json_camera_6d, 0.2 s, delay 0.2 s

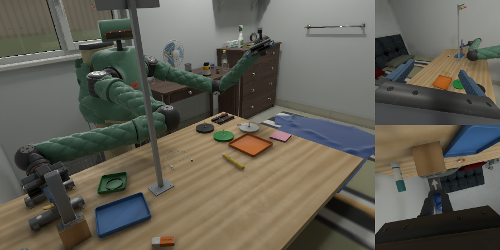R -349 210 638, 72 51 -47, 68 -37 64, 16. L 365 -373 1168, -35 48 -80, -82 26 52, 110. Base. Camera 555, -8 -90 -42
{"right": {"position": [-0.349, 0.210, 0.638], "rotation": [-0.151, 0.775, 0.614, 0.676, -0.372, 0.636], "gripper": 0.016}, "left": {"position": [0.365, -0.373, 1.168], "rotation": [-0.458, -0.836, -0.304, -0.816, 0.259, 0.517], "gripper": 0.110}, "base": [0.000, 0.000, 0.000]}

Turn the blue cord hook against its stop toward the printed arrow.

{"right": {"position": [-0.350, 0.209, 0.635], "rotation": [-0.141, 0.779, 0.611, 0.681, -0.372, 0.631], "gripper": 0.032}, "left": {"position": [0.365, -0.373, 1.168], "rotation": [-0.458, -0.836, -0.303, -0.816, 0.260, 0.517], "gripper": 0.110}, "base": [0.000, 0.000, 0.000]}
